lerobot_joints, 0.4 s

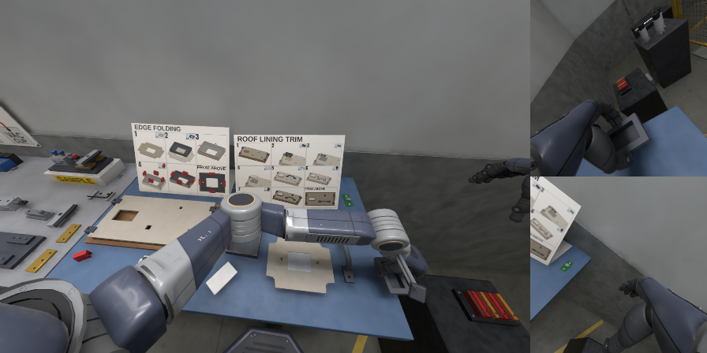R joints 81 80 -48 83 76 -92 -7, 457 -505 270, 0 0 -100, 100 0 0, 96, tips 15 -12 123, 21 106 124, 4 106 125, -13 107 122, -28 104 102. L joints -29 72 -78 62 65 -55 6, 331 -327 60, 0 0 -100, -11 99 0, 51, tips 15 -12 124, 24 -79 125, 7 -79 125, -10 -40 61, -21 -40 55. Torso joints 591. Base. Head 7 43. Camera 116 6 596, 72 9 -68, 12 -99 0
{"right_j1.pos": 81.0, "right_j2.pos": 80.2, "right_j3.pos": -48.3, "right_j4.pos": 82.9, "right_j5.pos": 76.3, "right_j6.pos": -92.3, "right_j7.pos": -6.7, "right_grip.pos": 100, "right_thumb_x.pos": 14.9, "right_thumb_y.pos": -12.0, "right_thumb_z.pos": 123.1, "right_index_x.pos": 21.1, "right_index_y.pos": 105.6, "right_index_z.pos": 124.2, "right_middle_x.pos": 3.9, "right_middle_y.pos": 106.3, "right_middle_z.pos": 125.3, "right_ring_x.pos": -12.6, "right_ring_y.pos": 106.7, "right_ring_z.pos": 121.6, "right_little_x.pos": -28.2, "right_little_y.pos": 104.4, "right_little_z.pos": 102.2, "left_j1.pos": -28.7, "left_j2.pos": 71.9, "left_j3.pos": -77.9, "left_j4.pos": 61.6, "left_j5.pos": 64.8, "left_j6.pos": -54.6, "left_j7.pos": 5.5, "left_grip.pos": 53, "left_thumb_x.pos": 15.5, "left_thumb_y.pos": -12.5, "left_thumb_z.pos": 124.4, "left_index_x.pos": 23.5, "left_index_y.pos": -78.6, "left_index_z.pos": 125.4, "left_middle_x.pos": 6.6, "left_middle_y.pos": -78.7, "left_middle_z.pos": 125.1, "left_ring_x.pos": -9.7, "left_ring_y.pos": -39.8, "left_ring_z.pos": 61.0, "left_little_x.pos": -20.9, "left_little_y.pos": -40.0, "left_little_z.pos": 55.0, "t1.pos": 591.4, "forward.pos": 0.0, "left.pos": 0.0, "turn_left.pos": 0.0, "pan.pos": 6.9, "tilt.pos": 43.1}

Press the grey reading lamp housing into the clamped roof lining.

{"right_j1.pos": 80.9, "right_j2.pos": 80.4, "right_j3.pos": -48.2, "right_j4.pos": 82.8, "right_j5.pos": 76.4, "right_j6.pos": -92.4, "right_j7.pos": -6.5, "right_grip.pos": 100, "right_thumb_x.pos": 14.9, "right_thumb_y.pos": -12.0, "right_thumb_z.pos": 123.1, "right_index_x.pos": 21.1, "right_index_y.pos": 105.6, "right_index_z.pos": 124.3, "right_middle_x.pos": 3.9, "right_middle_y.pos": 106.3, "right_middle_z.pos": 125.3, "right_ring_x.pos": -12.6, "right_ring_y.pos": 106.7, "right_ring_z.pos": 121.6, "right_little_x.pos": -28.2, "right_little_y.pos": 104.3, "right_little_z.pos": 102.2, "left_j1.pos": -16.1, "left_j2.pos": 76.1, "left_j3.pos": -78.1, "left_j4.pos": 80.5, "left_j5.pos": 63.0, "left_j6.pos": -63.5, "left_j7.pos": 18.1, "left_grip.pos": 38, "left_thumb_x.pos": 15.4, "left_thumb_y.pos": -27.6, "left_thumb_z.pos": 122.4, "left_index_x.pos": 22.8, "left_index_y.pos": -70.2, "left_index_z.pos": 124.6, "left_middle_x.pos": 6.6, "left_middle_y.pos": -70.4, "left_middle_z.pos": 123.4, "left_ring_x.pos": -9.7, "left_ring_y.pos": -40.8, "left_ring_z.pos": 58.0, "left_little_x.pos": -21.0, "left_little_y.pos": -40.2, "left_little_z.pos": 52.1, "t1.pos": 590.2, "forward.pos": -0.1, "left.pos": 0.1, "turn_left.pos": 0.0, "pan.pos": 6.8, "tilt.pos": 43.1}
